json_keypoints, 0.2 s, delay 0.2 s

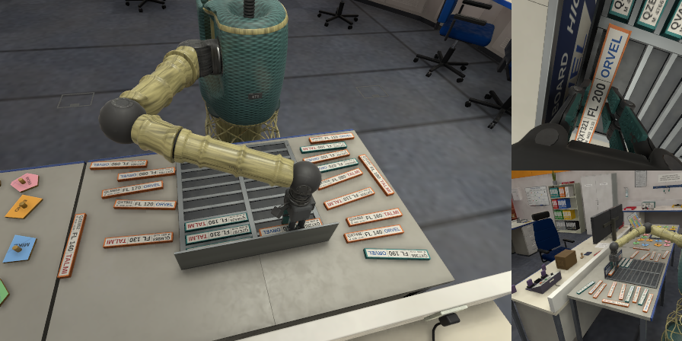R 772 -22 61, 6 0 -100, -100 2 -6, 29. Base. Camera 1127 -271 817, -61 20 -77, 25 97 5
{"arm": {"points": [765.2, -21.4, 180.7, 796.5, -22.3, 62.2, 747.2, -21.2, 59.5]}, "base": [0.0, 0.0, 0.000]}

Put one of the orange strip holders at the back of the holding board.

{"arm": {"points": [766.7, -22.0, 176.0, 793.7, -22.6, 57.4, 754.1, -21.5, 55.0]}, "base": [0.1, 0.0, 0.000]}
